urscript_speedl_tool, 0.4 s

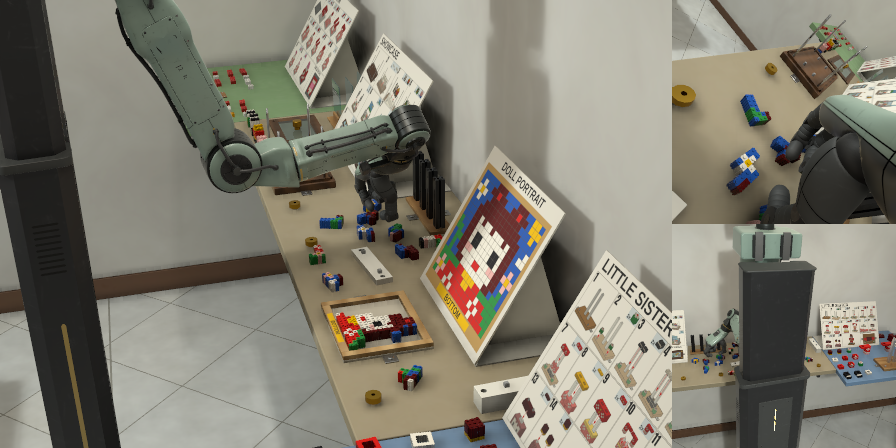R 47 900 1946, 8 100 5, -48 0 88, 20, tips 22 28 129, 23 84 130, 8 52 89, -13 48 79. Base. Camera 940, -2 43 90, 100 5 0

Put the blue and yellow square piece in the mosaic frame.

speedl(in_tool([-0.083, 0.176, 0.001, -0.12, -0.04, -1.03]), a=5)
rq_move(209)
set_thumb([0.000, 0.000, 0.000])
set_index([0.000, 0.000, 0.000])
set_middle([0.000, 0.000, 0.000])
set_ring([0.000, 0.000, 0.000])
set_base([0.000, 0.000, 0.000])
